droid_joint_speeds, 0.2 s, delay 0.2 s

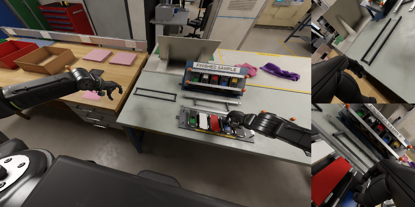R joints 95 75 -122 121 37 -44 70, 472 -302 920, 3 2 -100, 100 4 3, 11, tips 14 23 104, 15 55 106, 6 37 55, -8 36 48, -18 34 44. L joints 68 84 -79 118 71 -46 19, 472 328 981, 0 0 -100, -94 35 0, 50, tips 12 -8 104, 20 -70 105, 6 -71 106, -8 -34 55, -18 -33 50. Torso joints 763. Base. Camera 126 17 1426, 60 14 -79, 22 -97 0

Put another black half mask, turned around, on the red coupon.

[0.10, 0.21, 0.13, -0.04, 0.15, -0.34, 0.17, 0.82, 0.000, 0.000, 0.000, -0.002, -0.011, 0.004, 0.000, 0.000, 0.006, 0.000, 0.002, 0.005, 0.000, 0.001, 0.005, 0.00, 0.00, 0.00, 0.00, 0.00, 0.00, 0.00, 0.38, 0.000, 0.000, 0.000, 0.000, 0.000, 0.000, 0.000, 0.000, 0.000, 0.000, 0.000, 0.000, 0.000, 0.000, 0.000, 0.000, 0.000, 0.000, 0.00]
